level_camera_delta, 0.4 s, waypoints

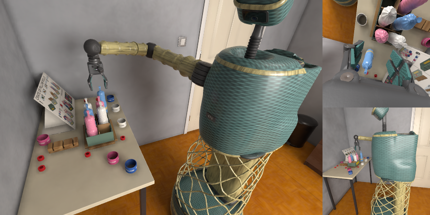R -366 459 940, 0 100 -1, -91 -1 -41, 72. Base. Camera 737, 3 54 84, 100 -5 0

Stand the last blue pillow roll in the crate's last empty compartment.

R461525615500500500500
